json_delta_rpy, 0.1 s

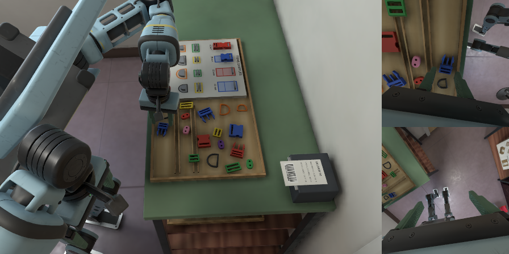R 396 -173 311, 0 0 -100, 0 -100 0, 110. L 367 233 50, 0 0 -100, -99 -11 0, 44. Base. Camera 641 -337 907, -17 55 -82, 96 27 -2

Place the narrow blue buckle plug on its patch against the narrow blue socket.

{"left": {"position": {"x": -0.2, "y": -0.4, "z": -4.6}}}
